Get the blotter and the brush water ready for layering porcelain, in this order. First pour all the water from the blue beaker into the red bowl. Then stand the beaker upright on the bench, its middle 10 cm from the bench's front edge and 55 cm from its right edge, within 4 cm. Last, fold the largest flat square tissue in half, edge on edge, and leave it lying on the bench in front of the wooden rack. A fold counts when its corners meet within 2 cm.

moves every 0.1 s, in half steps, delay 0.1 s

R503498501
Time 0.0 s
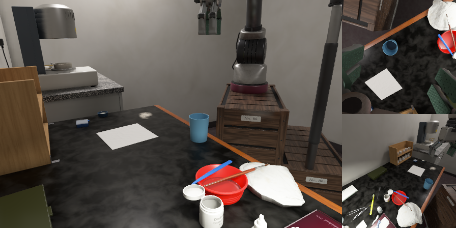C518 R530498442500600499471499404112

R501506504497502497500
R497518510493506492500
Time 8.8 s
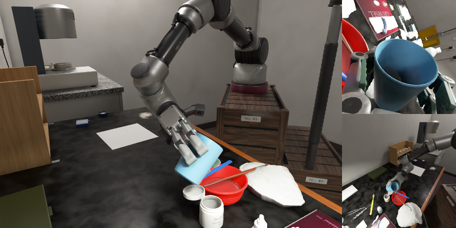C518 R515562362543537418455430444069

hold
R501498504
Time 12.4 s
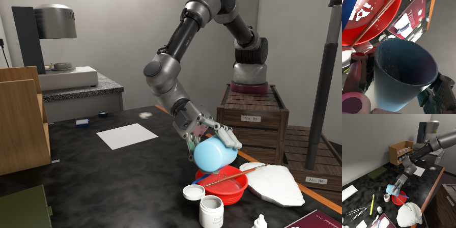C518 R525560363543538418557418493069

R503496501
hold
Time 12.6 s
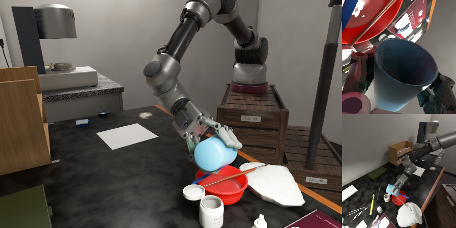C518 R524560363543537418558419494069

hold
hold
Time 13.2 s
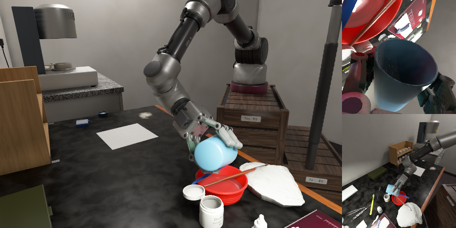C518 R525560363543537418558419494069

R500496500503504492500
R497496497511508483500
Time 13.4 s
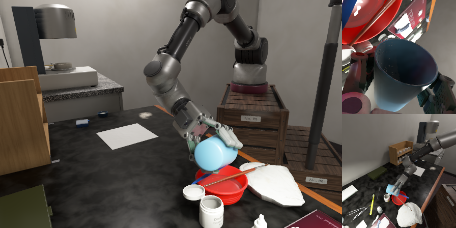C518 R525560363543537418558419493069

R490496495516514470500
R487494494521520460500
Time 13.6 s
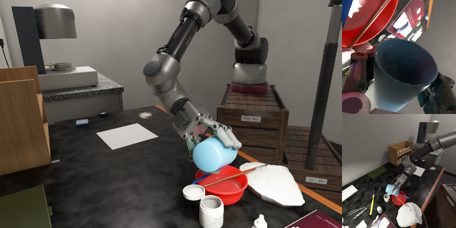C518 R524560363543538418551415488069

R484496498524524452500
R484494504526524449500
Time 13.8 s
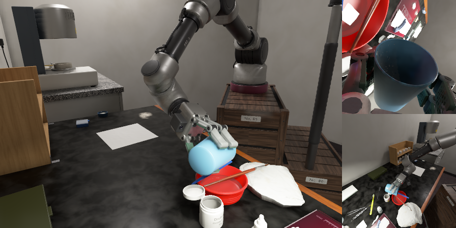C518 R522560362543538418536409477069

R485498523527524447500
R490498547527524447500
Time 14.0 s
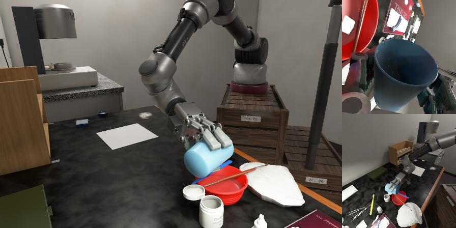C518 R520560362543537418516407466069

R494500573527524449500
R500500594526522451500
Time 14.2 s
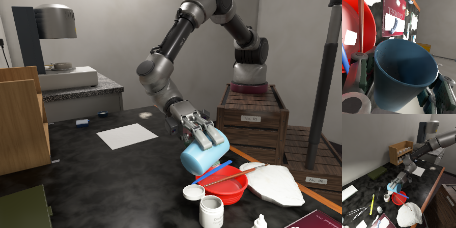C518 R519560368543537418495410457069

R502504606524520452500
R502504611524520452500
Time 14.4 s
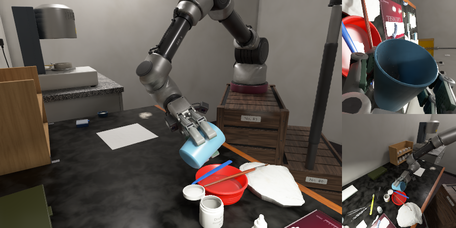C518 R519561378542538418477417450069

R502502611524520452500
R503502613525520454500
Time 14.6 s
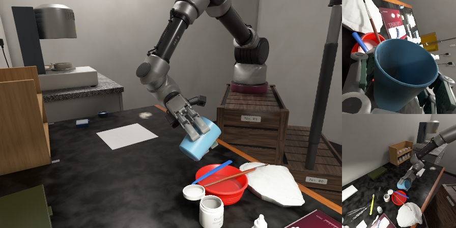C518 R519562389542537418459427446069

R505504612523518455500
R502504611525518454500
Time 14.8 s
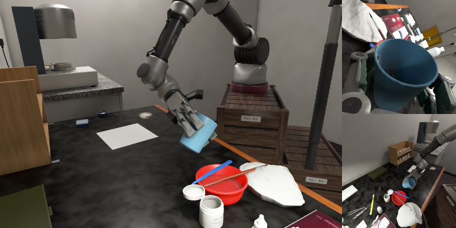C518 R519562401542538418444439444069

R502504611524518452500
R502504611524520452500
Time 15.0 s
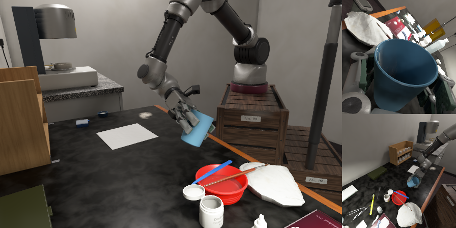C518 R518563412543538418431455443069

R503508608523520455500
R503514602522518457500
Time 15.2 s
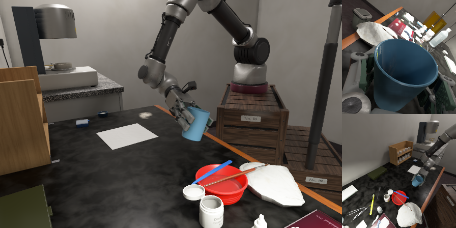C518 R518564423543537418421472446069

R505528584519514465500
R503542563514510475500
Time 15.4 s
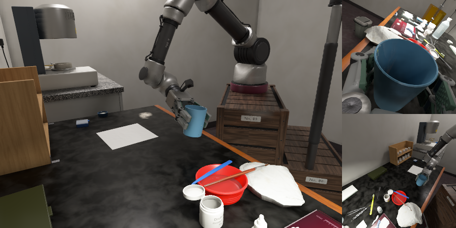C518 R518566433543537418414488450069

R504552537509506486500
R502552521503502492500
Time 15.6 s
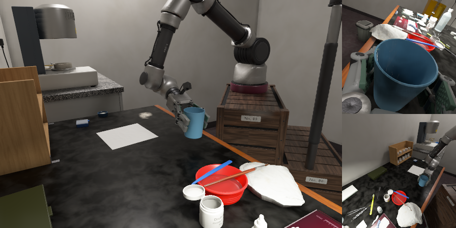C518 R518571438543537418412497452069

R503544507501500497500
R501534504
